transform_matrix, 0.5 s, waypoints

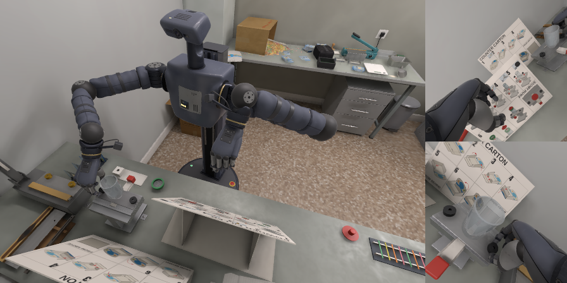R 609 -95 151, 0 0 -100, 95 30 0, 8, tips 14 30 124, 17 63 125, 7 44 66, -9 40 59, -21 40 53. L 401 299 314, 0 0 -100, -100 0 0, 18, tips 16 -24 124, 15 -70 125, 6 -44 74, -10 -40 66, -21 -39 60. Base. Camera 752 461 811, -62 -33 -72, -48 88 0
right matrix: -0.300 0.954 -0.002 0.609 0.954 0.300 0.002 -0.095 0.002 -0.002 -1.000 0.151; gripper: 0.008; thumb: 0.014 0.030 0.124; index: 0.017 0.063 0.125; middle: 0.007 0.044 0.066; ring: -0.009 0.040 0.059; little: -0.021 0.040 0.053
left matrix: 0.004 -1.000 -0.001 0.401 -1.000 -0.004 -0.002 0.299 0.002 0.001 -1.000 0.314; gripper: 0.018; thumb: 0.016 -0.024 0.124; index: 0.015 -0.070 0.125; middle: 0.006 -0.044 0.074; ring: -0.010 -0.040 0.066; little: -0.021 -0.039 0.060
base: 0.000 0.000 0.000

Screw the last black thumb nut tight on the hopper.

right matrix: 0.007 1.000 -0.004 0.610 1.000 -0.007 -0.001 -0.096 -0.001 -0.004 -1.000 0.152; gripper: 0.000; thumb: 0.018 0.052 0.116; index: 0.019 0.041 0.117; middle: 0.007 0.044 0.063; ring: -0.010 0.042 0.056; little: -0.021 0.041 0.051
left matrix: 0.003 -1.000 -0.001 0.401 -1.000 -0.003 -0.002 0.299 0.002 0.001 -1.000 0.314; thumb: 0.015 -0.024 0.124; index: 0.015 -0.071 0.125; middle: 0.006 -0.043 0.074; ring: -0.010 -0.040 0.065; little: -0.021 -0.040 0.059
